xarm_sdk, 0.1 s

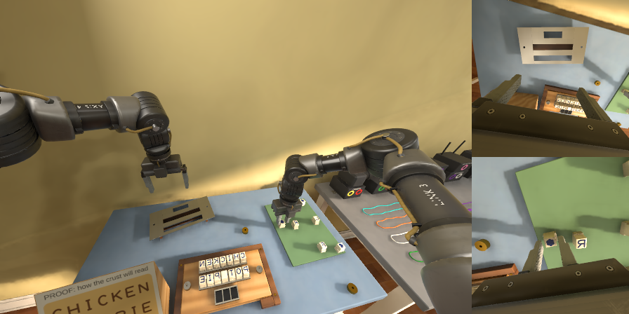R 526 -302 49, 0 0 -100, 2 -100 0, 31. L 597 139 264, 0 0 -100, 0 -100 0, 110. Base. Camera 138 -17 659, 83 -16 -54, -19 -98 0
right.set_servo_cartesian([526.3, -302.2, 49.3, -179.8, -0.1, 1.2])
right.set_gripper_position(237)
left.set_servo_cartesian([597.0, 138.9, 263.5, -180.0, 0.0, 0.0])
left.set_gripper_position(850)
base.move(0.0, 0.0, 0.0)

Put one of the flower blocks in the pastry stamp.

right.set_servo_cartesian([526.5, -302.3, 36.1, -179.8, -0.2, 1.2])
left.set_servo_cartesian([597.2, 138.9, 263.4, -180.0, 0.0, 0.0])
